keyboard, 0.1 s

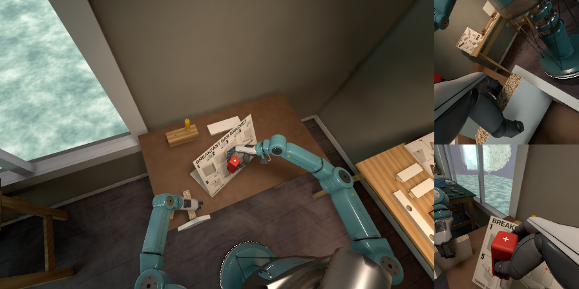R 140 856 337, -36 83 -43, -76 1 65, 35, tips 11 22 124, 19 72 126, 3 73 126. L -58 1040 176, -4 99 14, -100 -4 -6, 53, tips 17 -12 124, 21 -81 125, 5 -79 125. Base. Camera 1910, 7 89 45, 100 -7 0

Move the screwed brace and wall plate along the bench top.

R> x15 L> z6
